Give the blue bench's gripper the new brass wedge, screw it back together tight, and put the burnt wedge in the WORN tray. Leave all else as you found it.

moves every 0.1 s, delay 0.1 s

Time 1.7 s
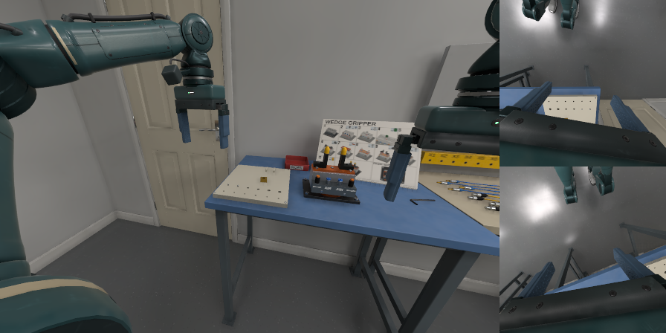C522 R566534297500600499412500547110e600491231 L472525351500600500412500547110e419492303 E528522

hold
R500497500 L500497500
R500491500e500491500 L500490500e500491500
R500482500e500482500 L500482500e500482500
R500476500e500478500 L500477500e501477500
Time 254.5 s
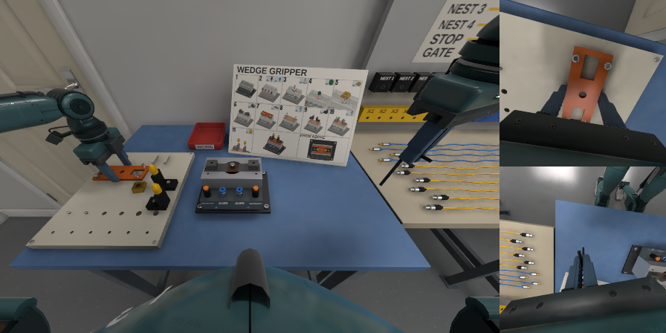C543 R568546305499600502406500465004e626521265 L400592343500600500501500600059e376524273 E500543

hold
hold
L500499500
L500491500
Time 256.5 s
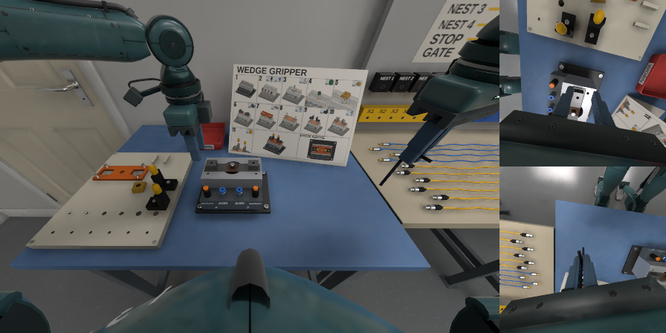C543 R568546305499600502406500465004e626521266 L473563329500600500501500600035e407500293 E500543

L511511498
L503508499
hold
hold
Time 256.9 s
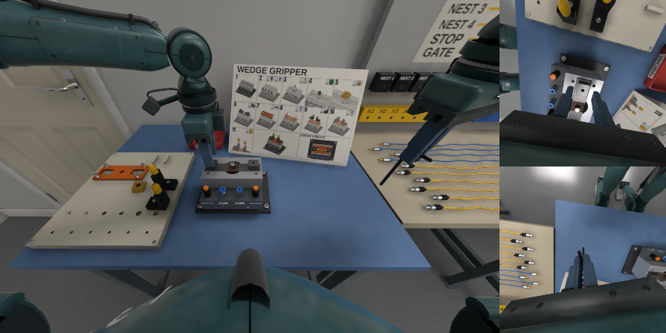C543 R568546305499600502407500465004e626521266 L476566329500600500501500600035e409501295 E500543

hold
L500506500
L500512500
L500514500
L500512500
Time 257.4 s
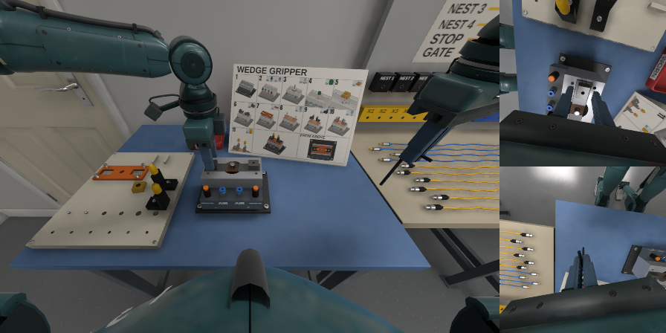C543 R568546305499600502406500465004e626521265 L476570329500600500501500600035e409502296 E500543

L500507500
hold
hold
L500500500500500500465
hold
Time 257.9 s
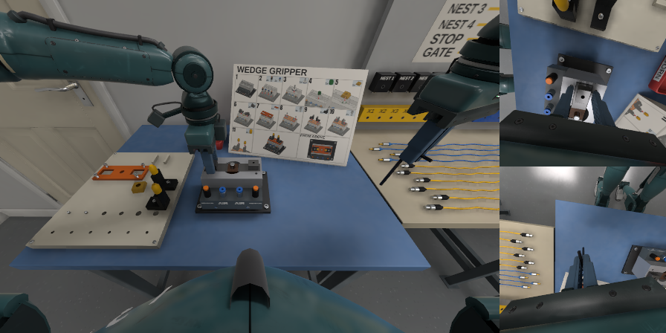C543 R568546305499600502406500465004e626521266 L476572329500600500501500600035e409503296 E500543

hold
hold
hold
hold
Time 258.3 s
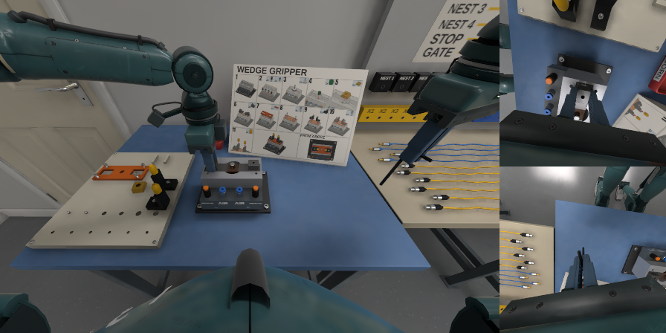C543 R568546305499600502406500465004e626521265 L476572329500600500501500600022e409503296 E500543

L500499500
L500495500
L500490500
L501486500e501492496
L500485500
L500486500
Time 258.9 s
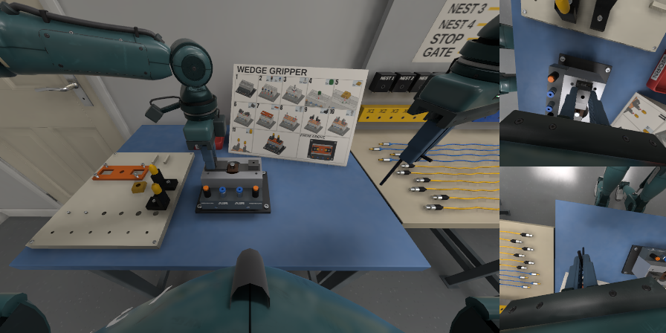C543 R568546305499600502406500465004e626521265 L476568329500600500501500600022e409501295 E500543

L500489500
L500493500
hold
hold
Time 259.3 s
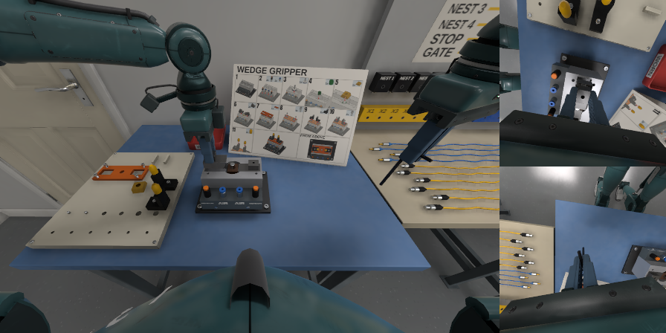C543 R568546305499600502406500465004e626521265 L476564329500600500501500600022e409500294 E500543

hold
L493497506
L484495513
L471498523
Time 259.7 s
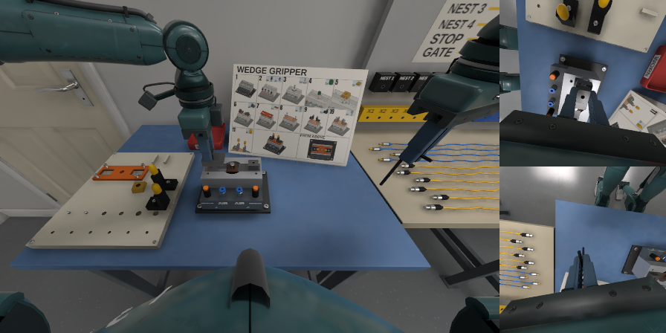C543 R568546305499600502406500465004e626521265 L473564331500600500501500600022e408501294 E500543

L461503532501500499500e483510496
L457510536e484513497
L456514536e487516500
L457519535500500500500e490518502
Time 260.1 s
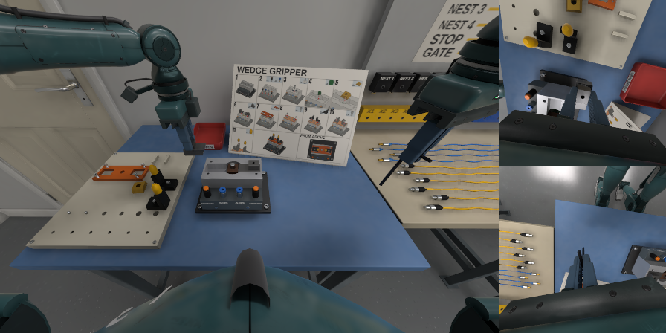C543 R569546305499600502406500465004e626521265 L455568346501600500501500600022e401507293 E500543

L459523534500500499500e493518504
L465529529e496519506
L471532524e498519506
L482529515e499516505
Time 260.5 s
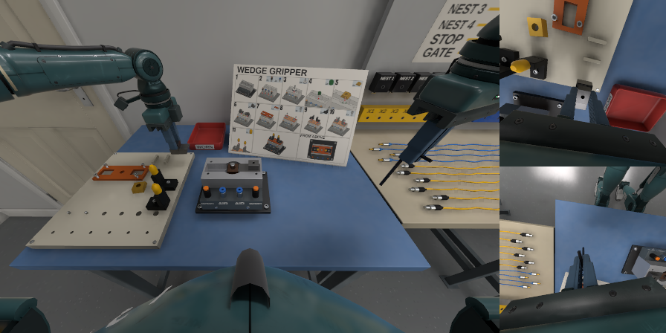C543 R569546305499600502406500465004e626521265 L440580359502600500501500600022e399515295 E500543

L493523507e500511504
L498515502e500506502
L500510500e500504501
L501505500
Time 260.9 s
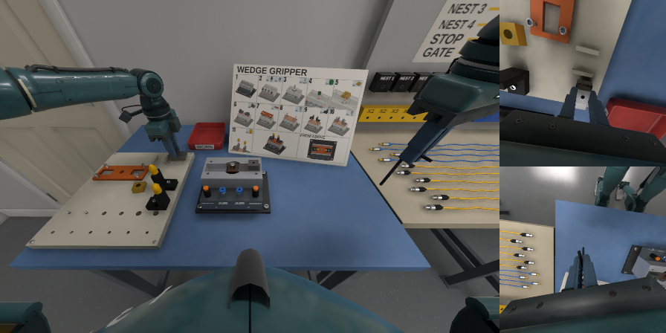C543 R568546305499600502406500465004e626521265 L437588361502600500501500600022e399519297 E500543

hold
hold
L501503500500500499513
hold
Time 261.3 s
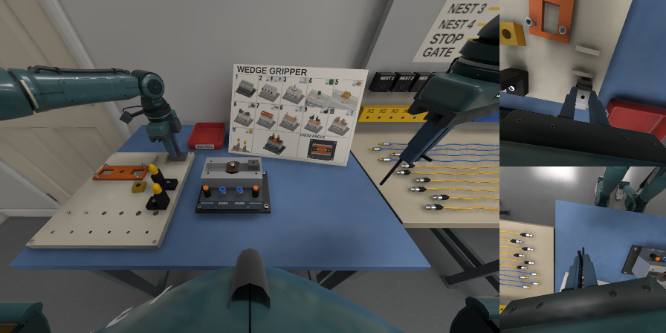C543 R568546305499600502406500465004e626521266 L437588361502600500501500600025e399519297 E500543

hold
hold
L500497499
L500489500
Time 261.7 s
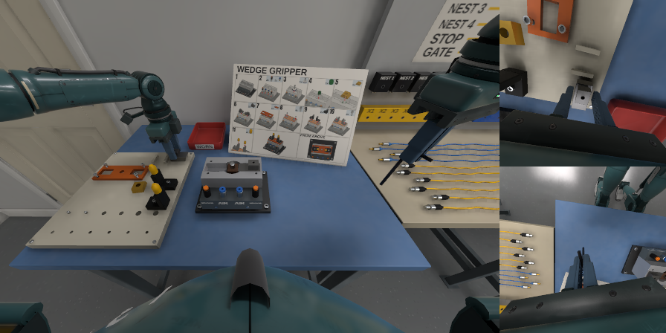C543 R568546305499600502406500465004e626521266 L437588361502600500501500600035e399519297 E500543

L502478499
L511468495
L521463489e506479497
L535465482
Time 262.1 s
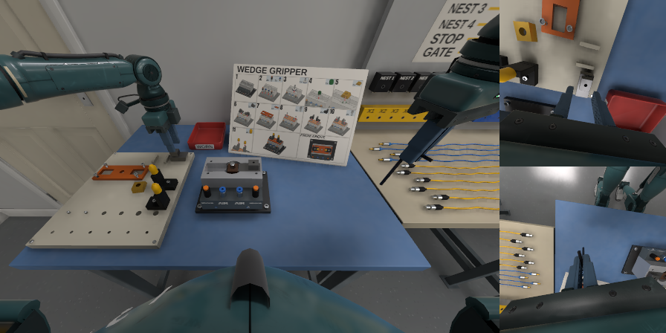C543 R568546305499600502407500465004e626521265 L442576359503600500501500600035e400513295 E500543

L547471476500500501500
L554479473e520482504
L556484472e524482505
L556487472e527484506
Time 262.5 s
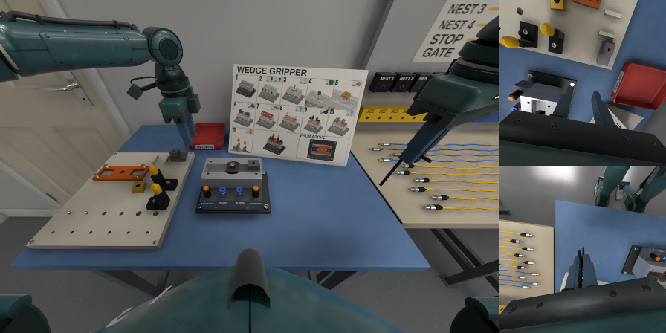C543 R568546305499600502406500465004e626521266 L464565347501600501501499600035e408505296 E500543

L556490472500501501500e530486507
L557493471e534488508
L556497472e536490508
L551501475e535492506
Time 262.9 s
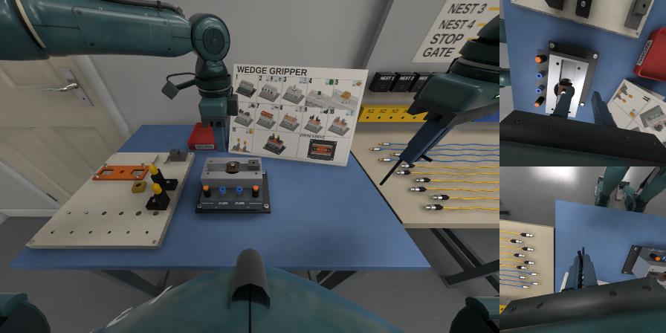C543 R568546305499600502406500465004e626521266 L489562335500600501502499600035e422499299 E500543

L542504479499500500500
L527509486
L513512494
L504509498
